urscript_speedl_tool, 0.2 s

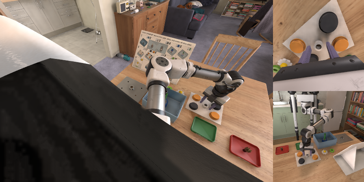R 447 559 342, 0 100 0, 56 0 -83, 51. Base. Camera 588, 0 78 63, 100 0 0

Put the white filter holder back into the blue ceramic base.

speedl(in_tool([0.000, 0.001, 0.044, 0.00, 0.00, 0.00]), a=5)
rq_move(136)
set_base([0.000, 0.000, 0.00])
